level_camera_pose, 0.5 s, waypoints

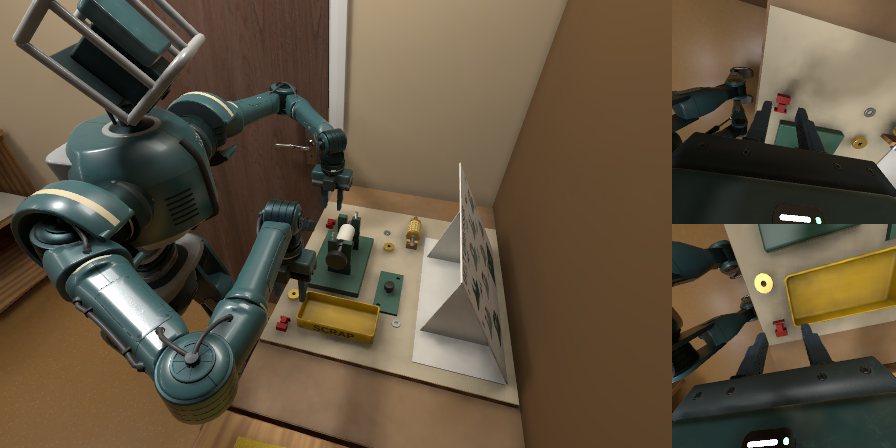R -90 603 509, 0 100 0, 96 0 -26, 47. L 0 626 873, 0 100 1, 96 0 -26, 34. Base. Camera 715, 1 63 78, 100 -2 0
R478651377500600500596500474047 L500656468500600501596500474034 B500500500

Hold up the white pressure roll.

R503633415500600500596500474053 L500657468
